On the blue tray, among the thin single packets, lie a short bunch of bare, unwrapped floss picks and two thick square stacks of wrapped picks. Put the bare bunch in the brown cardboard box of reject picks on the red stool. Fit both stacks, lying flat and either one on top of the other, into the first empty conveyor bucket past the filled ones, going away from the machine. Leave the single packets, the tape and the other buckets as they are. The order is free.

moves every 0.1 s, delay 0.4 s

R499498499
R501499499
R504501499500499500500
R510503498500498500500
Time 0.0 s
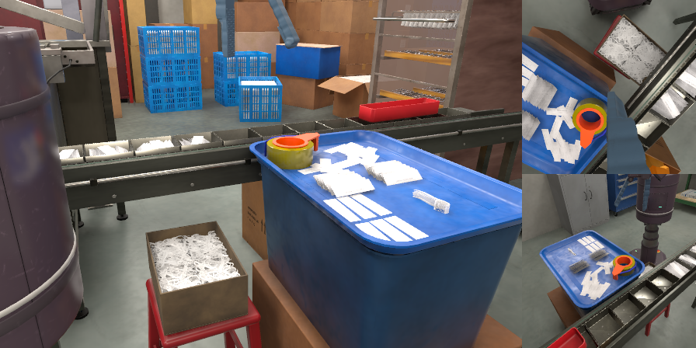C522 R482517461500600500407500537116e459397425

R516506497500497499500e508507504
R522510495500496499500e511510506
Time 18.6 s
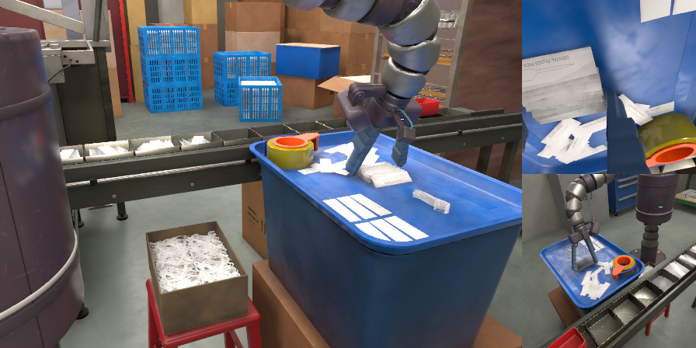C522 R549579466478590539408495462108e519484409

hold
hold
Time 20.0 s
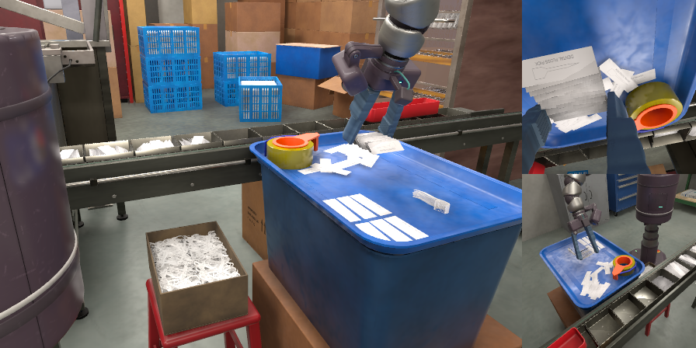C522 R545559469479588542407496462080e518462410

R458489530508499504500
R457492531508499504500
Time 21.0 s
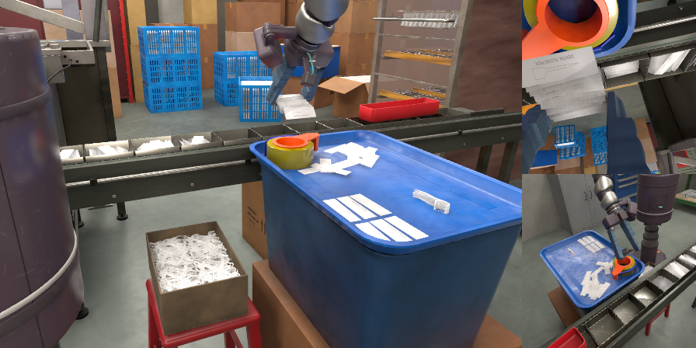C522 R499545504469571563409495460080e498445425

R462514527505500502500
R467518523504500501500
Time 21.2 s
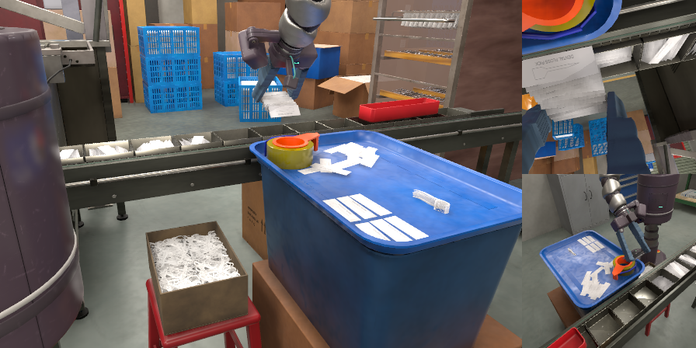C522 R492545510467568566409495459080e496446427

R473519518
R479518513502500500500e489519517
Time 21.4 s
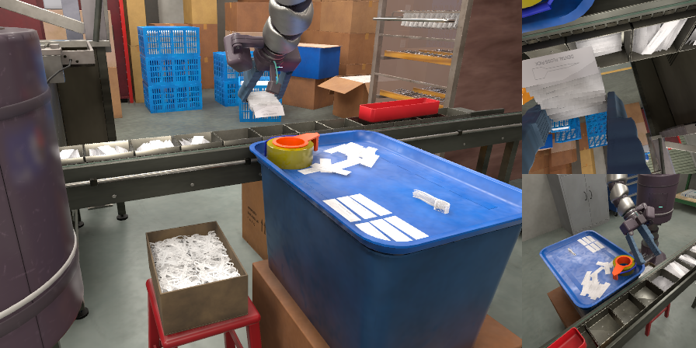C522 R483547516465563569409495459080e492449431

R486513509
R492508505
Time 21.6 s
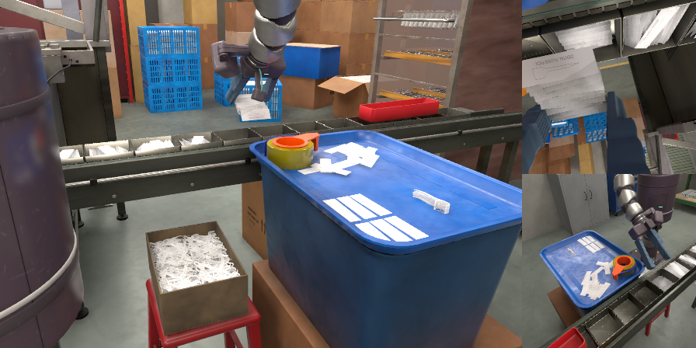C522 R475550522464561571409495458080e487453436

R495503502
R498500500
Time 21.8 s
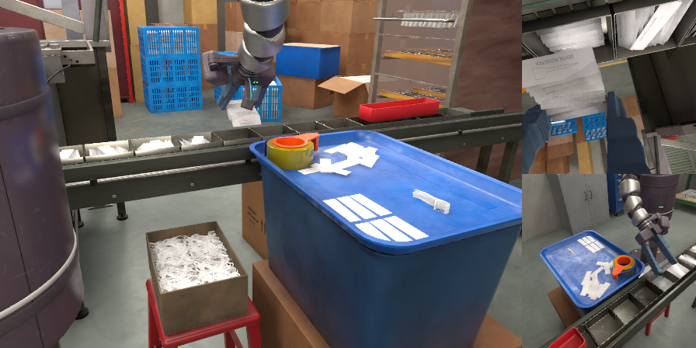C522 R469556527463559572409495458080e483460442

hold
hold
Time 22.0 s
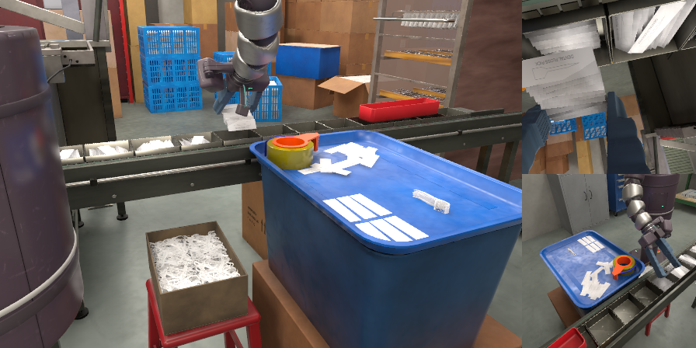C522 R467558529463559572410495458080e481462443

R499498499
hold
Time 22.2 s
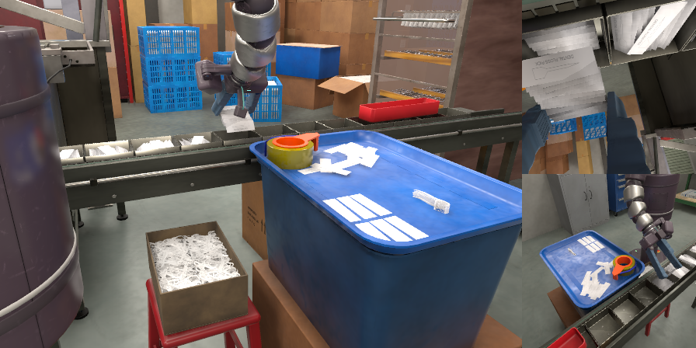C522 R466559529464559572409496458080e481463443

hold
R499499499
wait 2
R500507497
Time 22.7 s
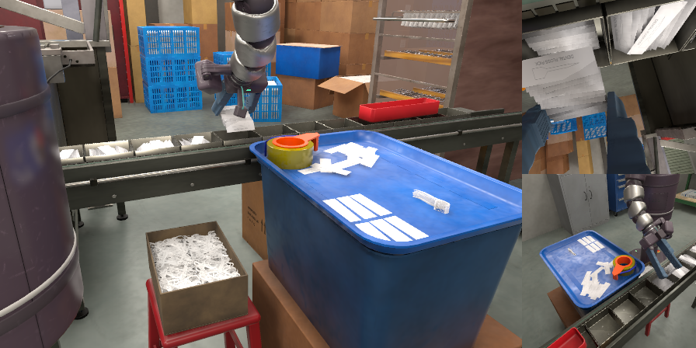C522 R466559529464559572409496458080e481462443

R501515496
R502519495
R502518495
R501513496
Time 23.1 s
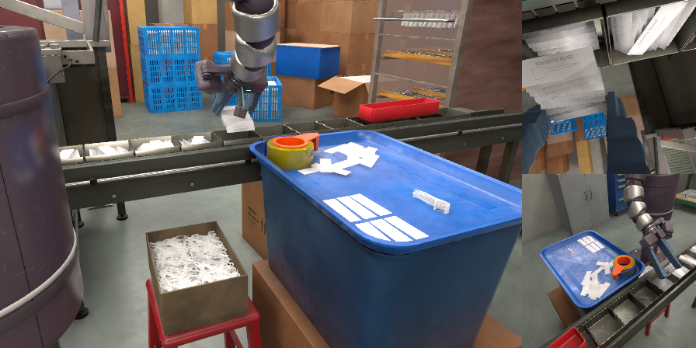C522 R466559529464559572409496458080e481463443

R500509497
R499505498
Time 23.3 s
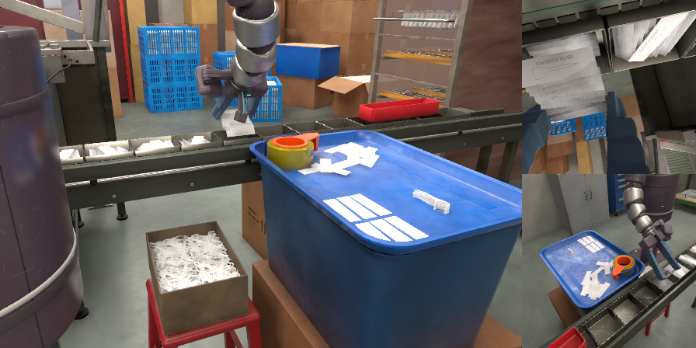C522 R467563528463559572410495458080e481466443

R499501499500500500523
hold
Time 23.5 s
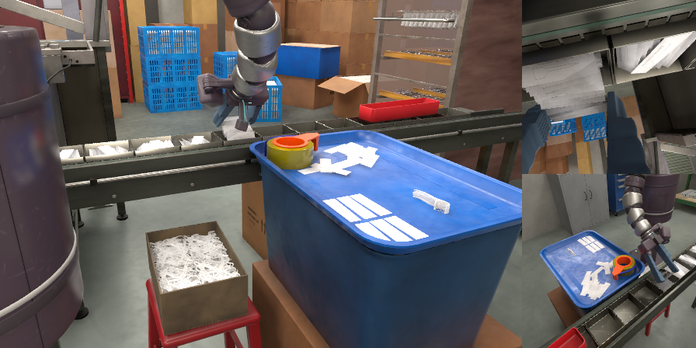C522 R467568527463559572410495458080e482471443

hold
hold
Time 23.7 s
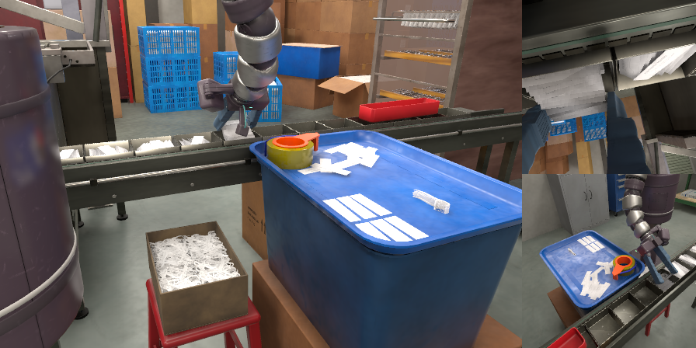C522 R468569526463558572409496458080e482472443

hold
hold
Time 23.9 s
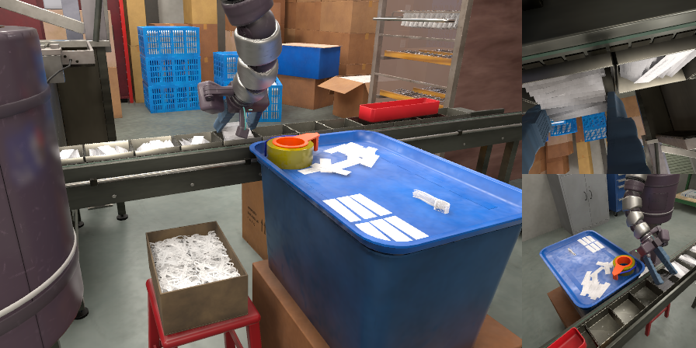C522 R468570526463558572409495458081e482473443

R500489497500500501500
R502477494499500501500
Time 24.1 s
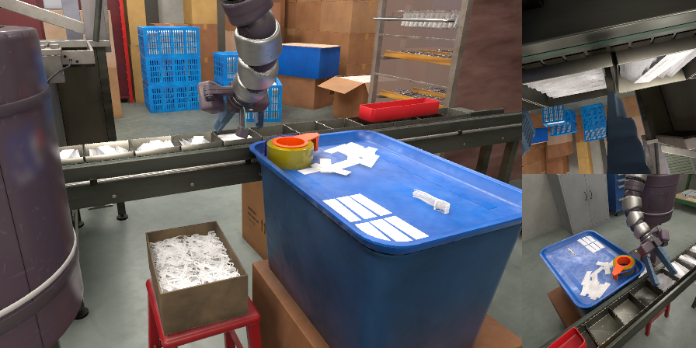C522 R468570526463558572409495458103e482473443

R509468487498500503500
R517465481497502506500
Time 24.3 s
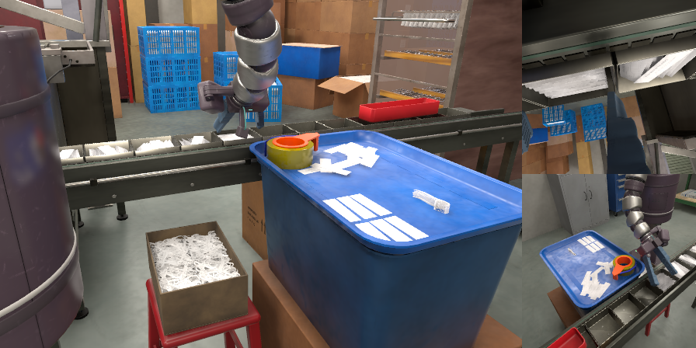C522 R467570526463558572409495458103e482473443

R529473473494507508500
R537486467491510507500
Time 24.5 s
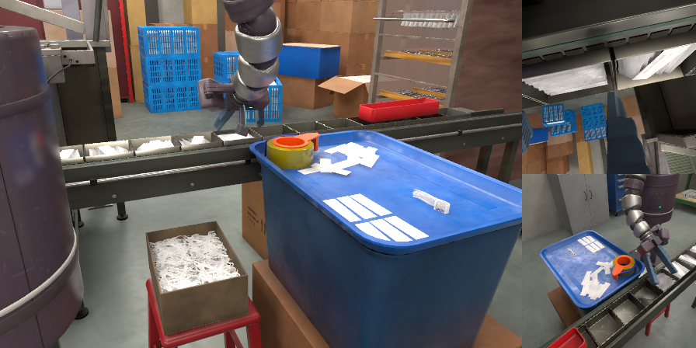C522 R468567525463558572409495458103e482472443

R541493464490510505500
R543497463490510503500
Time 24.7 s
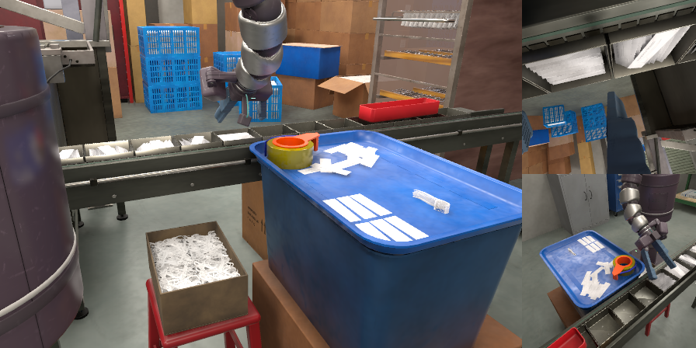C522 R471558521462559572409490460103e486462438

R542499464490509501500
R542499464490508500500
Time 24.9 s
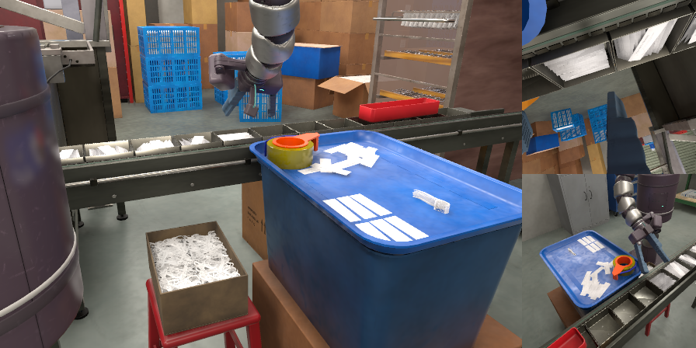C522 R479556514464561571407482468103e491457432

R543498463490508499500
R542499463490509499500
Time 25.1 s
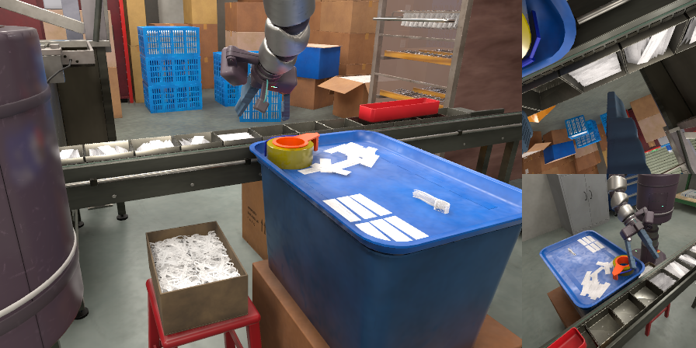C522 R486555508467564569406479475103e493455429

R541499463490510499500
R541500463490510498500
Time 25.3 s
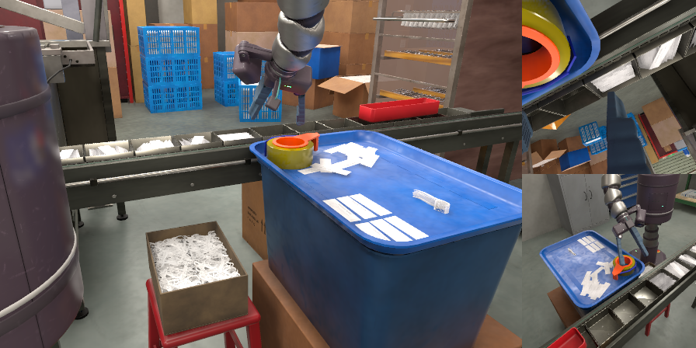C522 R495555500471569567404476483103e497452423

R542501462491511498500
R542503463491513498500
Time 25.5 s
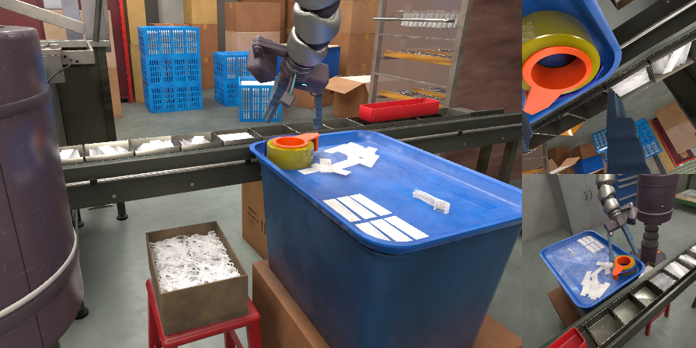C522 R505555492476574563403476491103e500449419

R542503463491515498500
R540502464492515498500
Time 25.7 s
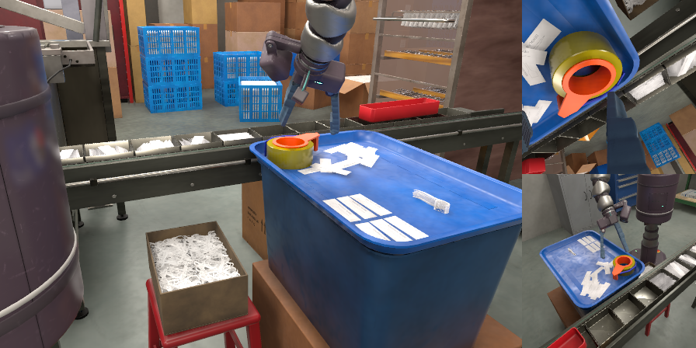C522 R514556484480578559403476500103e503447414

R540503464492516497500
R541504464493516497500
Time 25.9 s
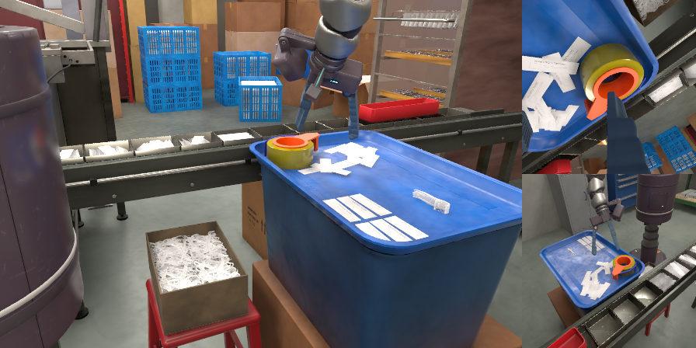C522 R526557473488583555403478513103e507444408

R542504463494517496500
R540504464495517496500
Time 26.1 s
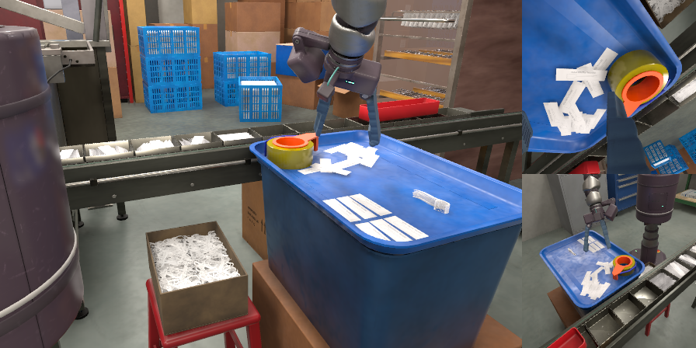C522 R533557467493585552405479523103e508443407

R540504463495518496500
R539504466496518496500
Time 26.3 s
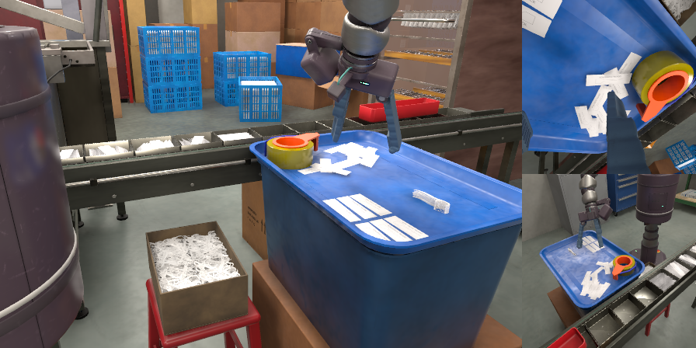C522 R542558459501588547408482535103e509443403

R532504472497517496500
R526503476498516497500
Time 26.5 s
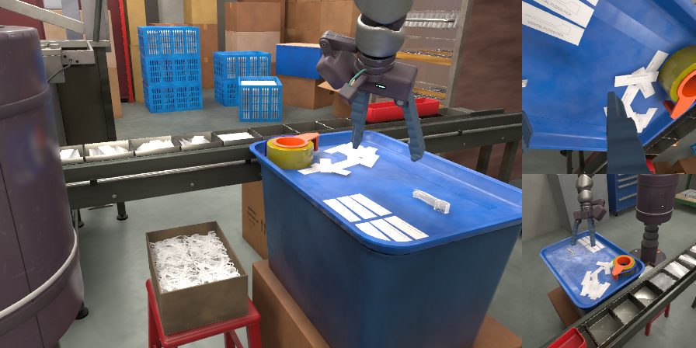C522 R551560451508590543413485547103e511443400

R518500483498514498500
R512499489499512498500
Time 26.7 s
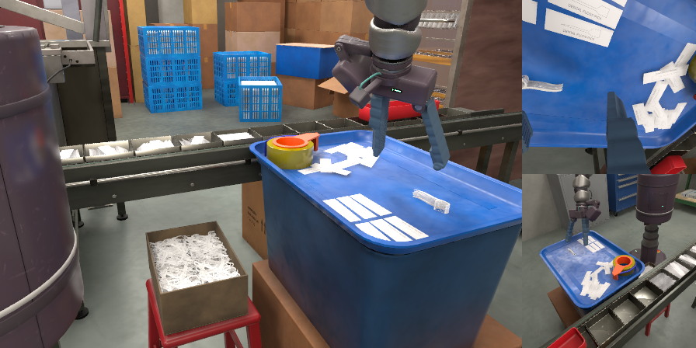C522 R560561443515591539420488559103e513444397

R504499495500507499500
R500498498500503499500
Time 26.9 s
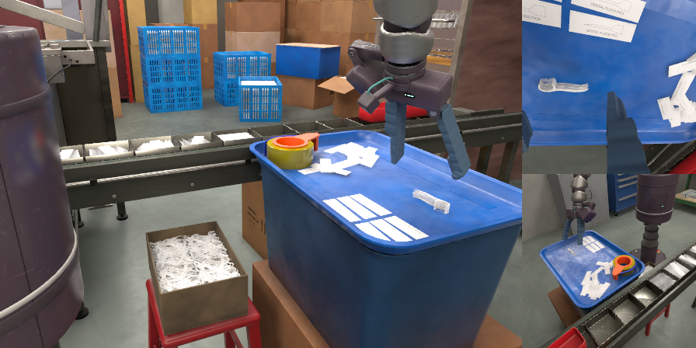C522 R567563437522591535428491568103e514445395

hold
hold
